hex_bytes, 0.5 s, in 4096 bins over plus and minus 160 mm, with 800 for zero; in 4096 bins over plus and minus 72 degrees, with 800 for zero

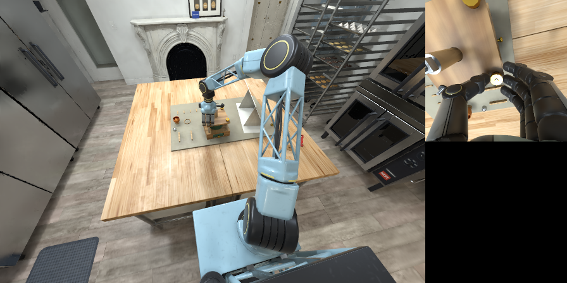R -27 701 768, 0 100 0, -7 0 -100, 25, tips 0 -24 176, 30 22 178, 0 24 179, -30 22 178. Base. Camera 1791, 0 77 64, 100 0 0

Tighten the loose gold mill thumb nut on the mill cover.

7FB8048038017FDA1FF4E8008827D28007E87EA80078F7E58007D47EB800800800
